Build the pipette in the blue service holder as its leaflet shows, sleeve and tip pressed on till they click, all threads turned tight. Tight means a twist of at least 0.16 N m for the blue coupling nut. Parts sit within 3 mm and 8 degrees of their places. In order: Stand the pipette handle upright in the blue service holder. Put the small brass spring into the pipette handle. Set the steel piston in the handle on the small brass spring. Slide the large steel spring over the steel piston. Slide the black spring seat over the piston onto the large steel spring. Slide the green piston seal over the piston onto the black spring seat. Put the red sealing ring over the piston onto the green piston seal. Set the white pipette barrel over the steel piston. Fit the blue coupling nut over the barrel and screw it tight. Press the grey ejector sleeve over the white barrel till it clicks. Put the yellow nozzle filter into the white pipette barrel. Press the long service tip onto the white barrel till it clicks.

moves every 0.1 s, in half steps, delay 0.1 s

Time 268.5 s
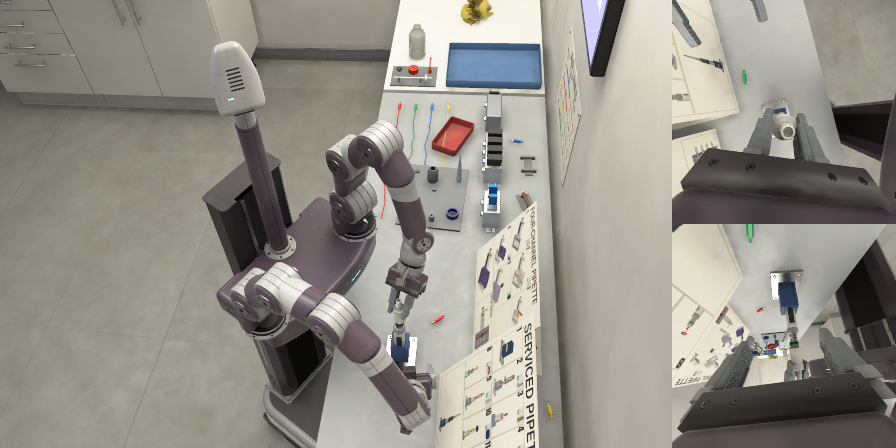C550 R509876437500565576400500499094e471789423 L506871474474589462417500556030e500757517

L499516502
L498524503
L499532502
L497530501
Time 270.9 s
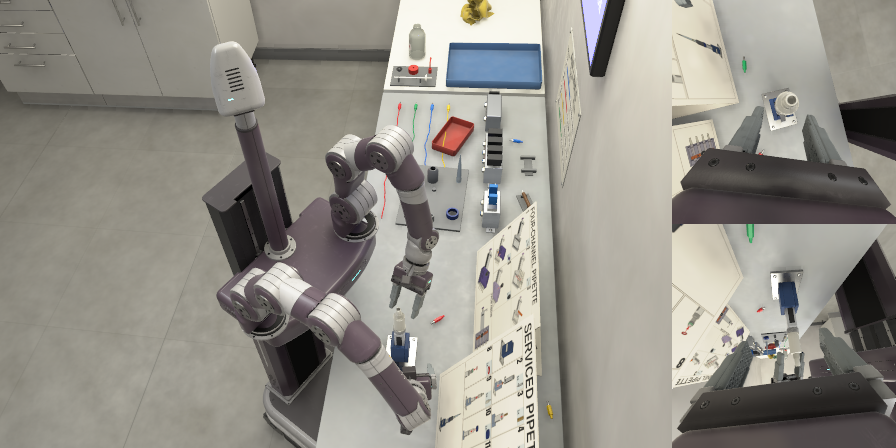C550 R509876437500565576400500499094e471789423 L511877482476589461416501554056e506761519

L531522576503464499500
L529526575503462499500
L527526574503462499500
L527526574503462499500
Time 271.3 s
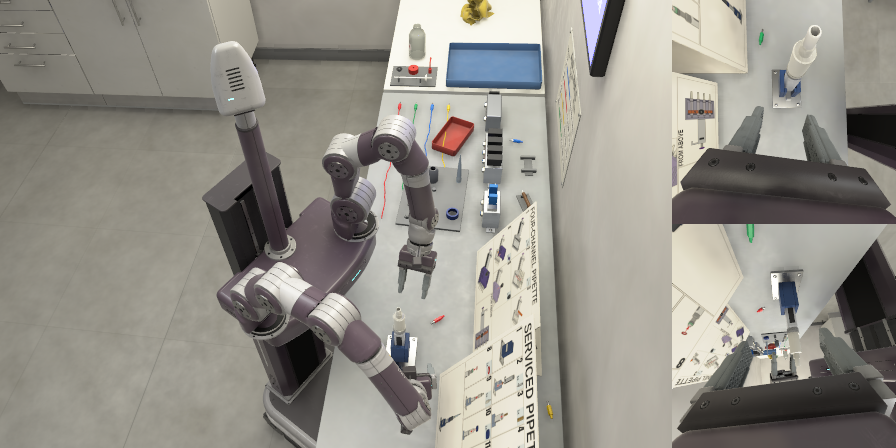C550 R509876437500565576400500499094e471790423 L518881497485589456405500532056e509763529

L528526577503460499500
L530526578503460499500
L531526576503462499500
L529526575503462499500
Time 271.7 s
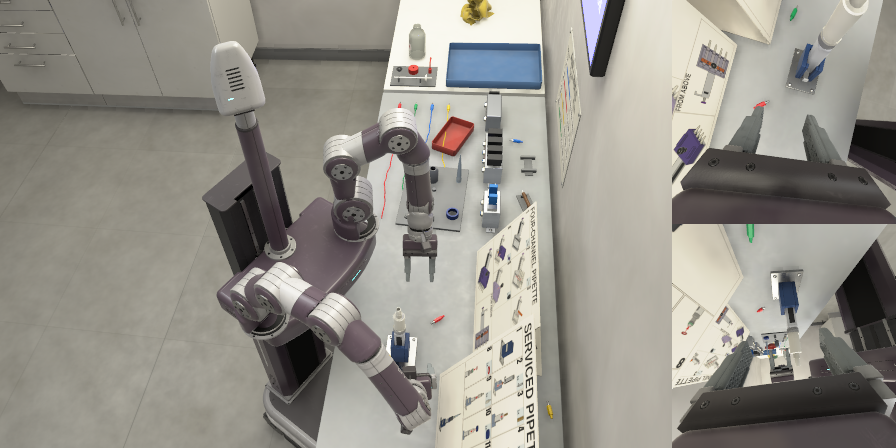C550 R509876437500565576400500499094e471790423 L524886513497589454400500505056e512767539

L528524577503462499500
L528524577503462499500
L530526578504460501500
L530526578504460501500
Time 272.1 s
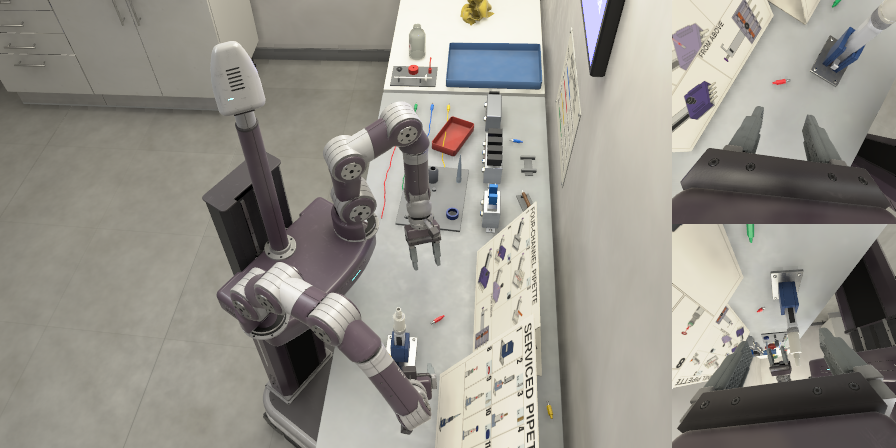C550 R509876437500565576400500500094e471790423 L531891528510589455402500479056e514772551

L528524579503462499500
L528524579502462501500
L528524579502460501500
L528524579503460499500
